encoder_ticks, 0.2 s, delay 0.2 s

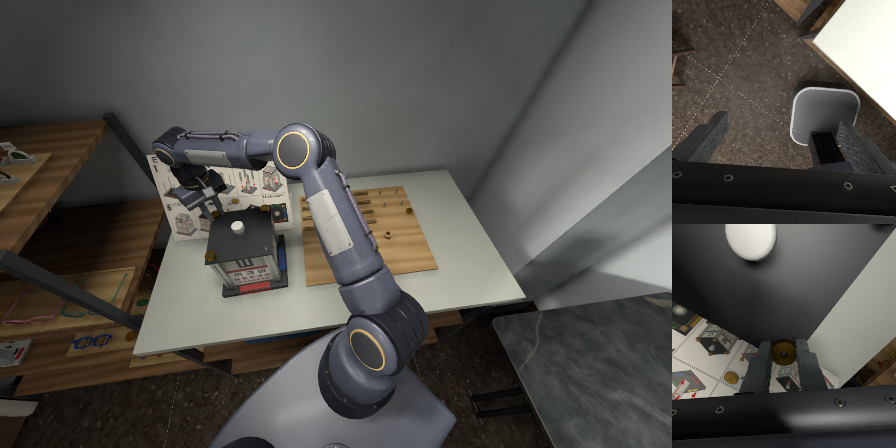R joints 0 57 29 57 -43 81 -157, 613 -110 1043, 0 0 -100, -11 99 0, 23. L joints 4 9 -1 90 -20 79 -2, 423 332 1174, 0 0 -100, 0 -100 0, 110. Torso joints 594. Base. Head -42 52. Camera 29 -49 1601, 45 -41 -79, -67 -74 0
2046,2695,2374,2699,1554,2964,267,23,2099,2154,2034,3073,1819,2949,2024,110,594,0,0,2048,1568,2639

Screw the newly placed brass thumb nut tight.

2013,2682,2295,2699,1618,2942,784,14,2099,2154,2034,3073,1819,2949,2024,110,594,0,0,2048,1568,2639
